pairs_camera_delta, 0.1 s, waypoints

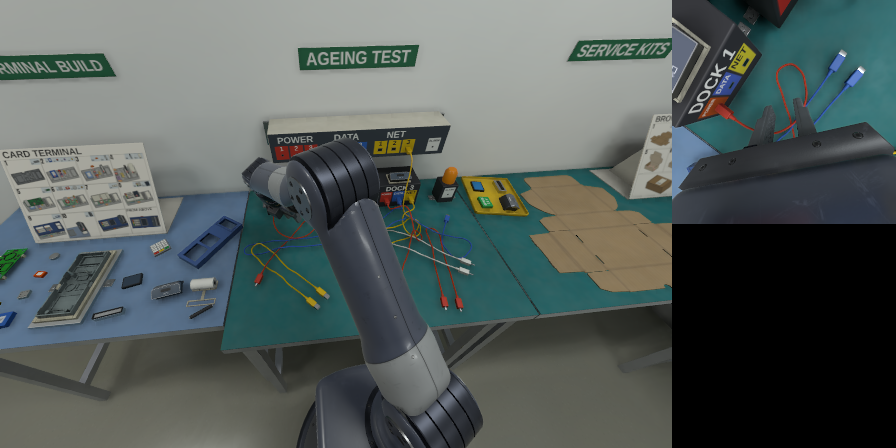R -135 -23 804, 19 41 89, 86 37 -35, 29. Base. Head -6 47. Camera 654, 0 -68 -73

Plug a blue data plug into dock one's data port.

position x=+60 y=+0 z=+0 rotation rx=-0.6 ry=+18.5 rz=+20.2 | base forward=+0 left=+0 turn_left=+0.0 | head pan=+0.5 tilt=-0.5
